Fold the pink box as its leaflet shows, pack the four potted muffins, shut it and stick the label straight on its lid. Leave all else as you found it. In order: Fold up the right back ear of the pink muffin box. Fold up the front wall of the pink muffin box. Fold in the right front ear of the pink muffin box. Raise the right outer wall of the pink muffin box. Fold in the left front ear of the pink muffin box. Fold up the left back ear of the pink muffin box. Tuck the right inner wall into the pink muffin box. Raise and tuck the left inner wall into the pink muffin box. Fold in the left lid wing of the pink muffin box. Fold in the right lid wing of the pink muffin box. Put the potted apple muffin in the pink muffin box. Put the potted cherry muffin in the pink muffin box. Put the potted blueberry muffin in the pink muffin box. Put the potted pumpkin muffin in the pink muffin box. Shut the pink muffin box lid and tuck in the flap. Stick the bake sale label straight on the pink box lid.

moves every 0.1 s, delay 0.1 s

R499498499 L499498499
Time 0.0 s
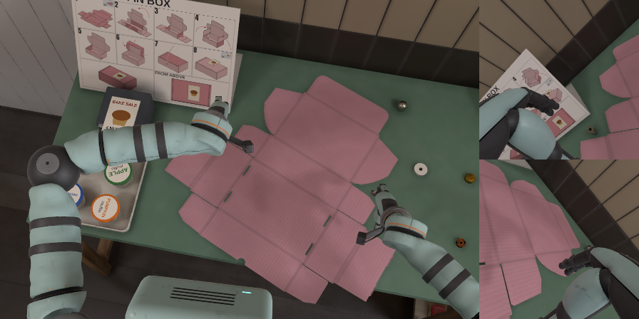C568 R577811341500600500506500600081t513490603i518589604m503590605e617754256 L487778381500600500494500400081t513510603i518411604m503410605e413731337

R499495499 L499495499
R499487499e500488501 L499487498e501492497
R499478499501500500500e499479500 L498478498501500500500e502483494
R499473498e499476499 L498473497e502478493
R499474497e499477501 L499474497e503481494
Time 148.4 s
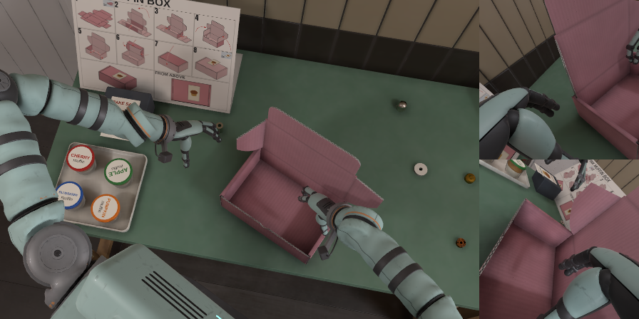C568 R544803335495600500453498588081t513491603i518588605m503588605e590738253 L475793371523594475424501434081t512509604i518413605m503413605e390706363

R540486467496514507500 L517504481510514505500
R535488472497515508500 L522505483509515504500
R529490480498515510500 L524506484509515504500
R524492488499514511500 L525507485508515504500
R519494495500514511500 L525507486508515504500
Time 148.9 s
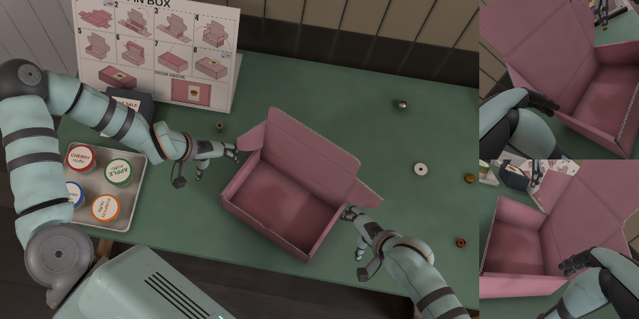C568 R561797322477597499479496598081t513491603i518588605m503588605e595731233 L487797362509599488409503459081t512509604i518413605m503413605e405707369

R516495499501514512500 L525507486508516503500
R514496500501513513500 L525507486507517502500
R513497501502513512500 L525508487506517502500
R511496503502513512500 L525509488505517502500
R510496504502513512500 L524509490503517501500
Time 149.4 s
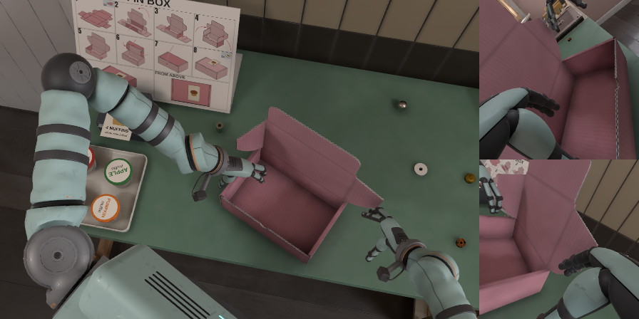C568 R569795324456589510507492599081t513491603i518588605m503588605e595733227 L501802355502600499401502490081t512509604i518413605m503413605e426708371

R510497504503513512500 L523510491502517500500
R510498505503513512500 L523511493501518500500
R509497506503513512500 L523513493500517500500
R510498506502513513500 L519520494500514499500
R510498507502513513500 L513528496500511499500
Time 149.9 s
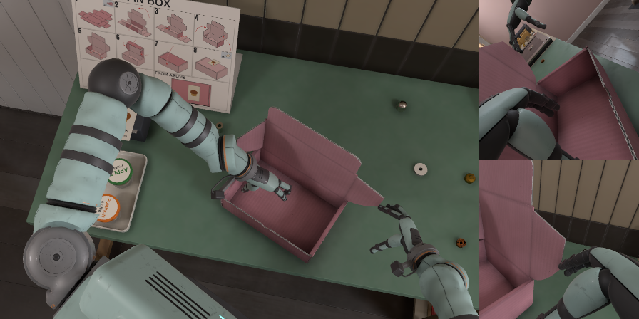C568 R575794327440576527533493594081t513491603i518588605m503588605e594738224 L514811352501600500402501522081t512509604i518413605m503413605e444712369

R511497509503513512500 L506533498500506500500
R512498511503513512500 L501534499
R515499516502513512500 L499534500
R519500523502512511500 L498532500500500499500
R522502533502508507500e494518530 L498519500
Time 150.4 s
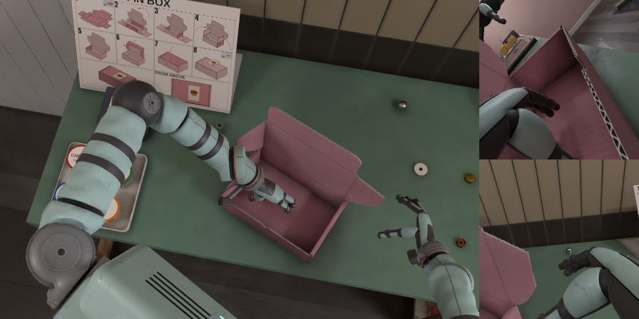C568 R584793336433559545556499583081t513491603i518588605m503588605e592745227 L516830351501600499404501527081t512509604i518413605m503413605e448729368

R522504541500504503500
R509507542497501502500 L499500500
R493510538494500503500
R483509528493501503500 Lm500499501
R480506517494501503500
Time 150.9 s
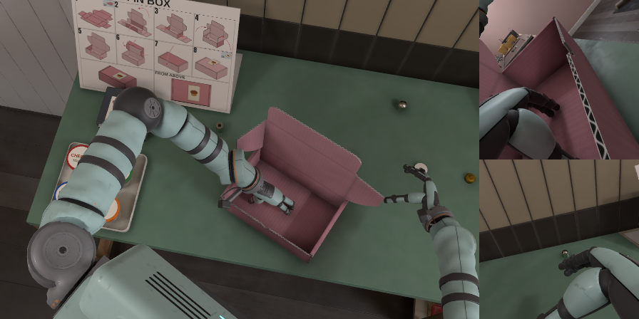C568 R586798356430557544558510581081t513491603i518588605m503588605e587750249 L516831351502600499404502527081t513509604i518413605m503413605e448731367

R486503507 Lm500499501
hold
hold
hold
Lm500499500
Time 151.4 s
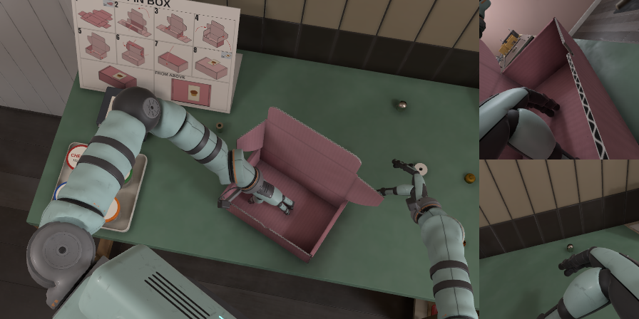C568 R583799358429557542558512580081t513491603i518588605m503588605e587749252 L516831351502600499404502527081t513509604i518413605m503413605e447731368

hold
R498497498 Lm500498500
R497497498
hold
R499498499
hold
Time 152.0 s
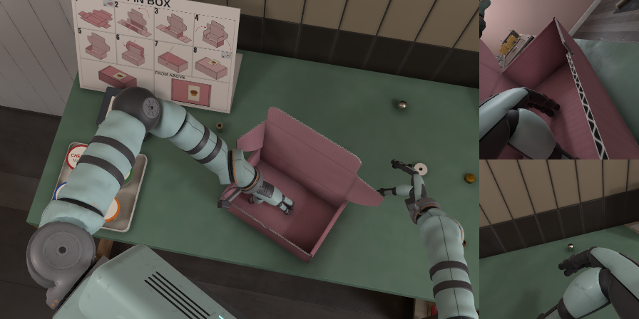C568 R582799358429557542558512580081t513491603i518588605m503588605e587749251 L516831351502600499404502527081t513509604i518413605m503413605e447731368

hold
L499501499
L499504499
L499505499
hold
L499505500
hold
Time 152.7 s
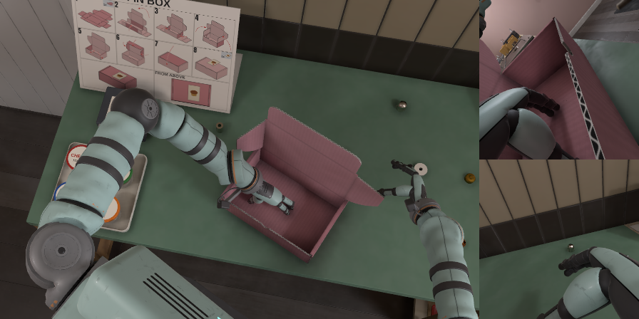C568 R582799358429557542558512580081t513491603i518588605m503588605e587749251 L516831351503600499404503527081t513509604i518413605m504413605e447732368

Lt500499500m500498501
R496498493500499500500 L499506499
R491496482500497500500 L499508499m500497501
R485496476500496501500 L498509499t499498500
R481499477500494501500
R477501482500491501500 Lt500497500
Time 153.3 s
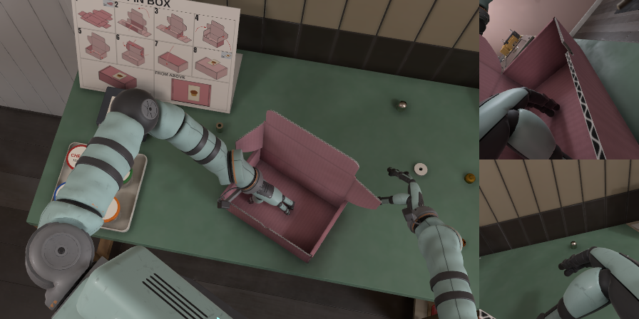C568 R577798350427556539555512583081t513493604i518588605m503588605e590747243 L516831351503600500404503527081t513510603i518413605m504413605e447732367

R472502487501489501500t500497499e500506493 Lt500496500
R467501494501488502500t500495499 L498510500t500495500
R465499502500487502500t500494498 Lt500494501
R466496513501487501500 L499510499
R468495523501489501500t502496498 Lm499497502
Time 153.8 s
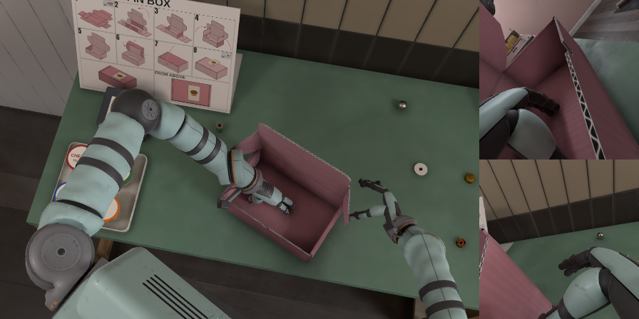C568 R562798345420555525537512592081t511493604i518588605m503588605e589750243 L516831351503600500404503527081t513510602i518413605m504412605e447732368

R475496522500493501500t503497499 L499509499
R488498511
R497499503t504501500
Rt504502500
hold
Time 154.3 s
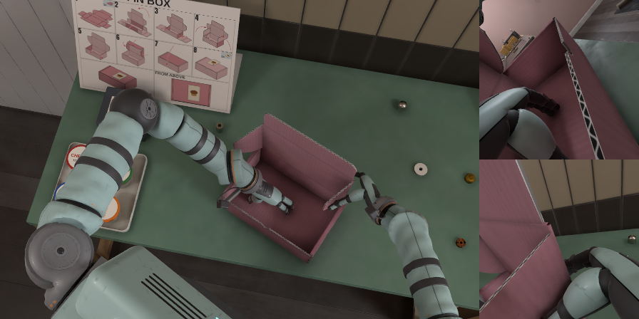C568 R552797352417554516526512596081t512487602i518588605m503588605e586753252 L516831351503600500404503527081t513509603i518413605m504412606e447733368

Rt503501500
Rt502500500
hold
Rt501500500
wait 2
Lm499497500
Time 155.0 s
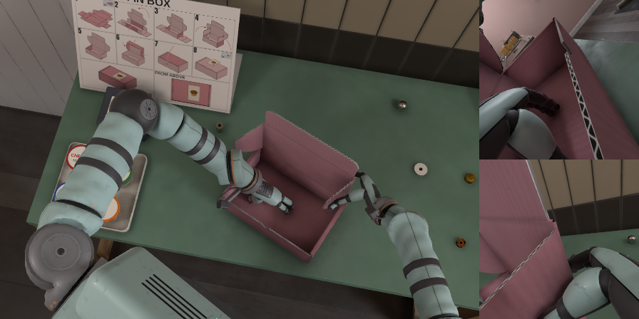C568 R552797352417554516527512596081t513487601i518588605m503588605e586753252 L516831351503600500404503527081t513509603i518413605m503412606e447733368

Rt500501500
hold
hold
Lm500497501
hold
hold
Rt500501501
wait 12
Rt500501500 Lm499498502
hold
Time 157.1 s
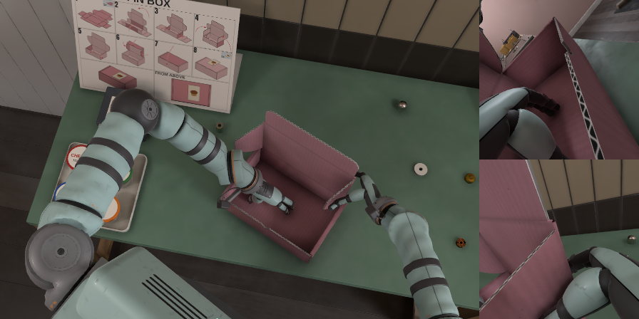C568 R552797352417554516527512596081t512486601i518588605m503588605e586752252 L516831351503600500404503527081t513510603i518413605m503412605e447732368

hold
hold
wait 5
Lm500497500
hold
hold
